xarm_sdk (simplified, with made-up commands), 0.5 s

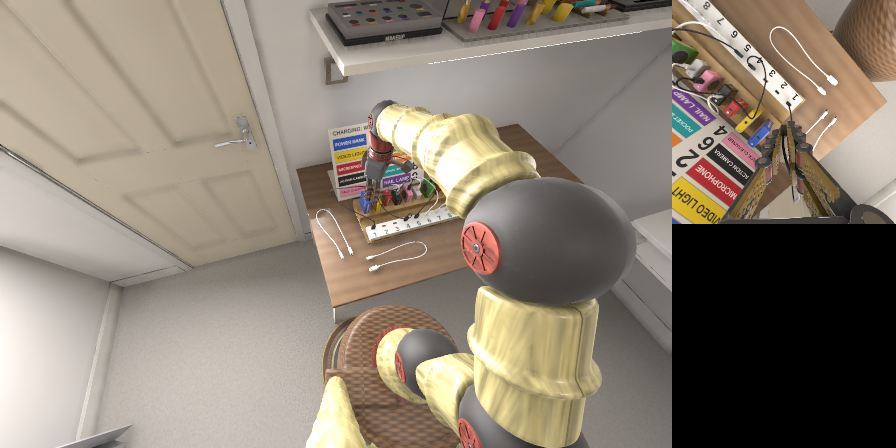R 511 71 214, -2 -2 -100, -90 44 1, 9. Base. Camera 43 193 816, 51 0 -86, 1 -100 0
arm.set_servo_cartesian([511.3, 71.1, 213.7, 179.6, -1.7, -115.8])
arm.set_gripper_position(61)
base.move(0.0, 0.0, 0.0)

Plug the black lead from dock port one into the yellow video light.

arm.set_servo_cartesian([573.9, 44.5, 192.4, 180.2, 5.0, -151.3])
arm.set_gripper_position(4)
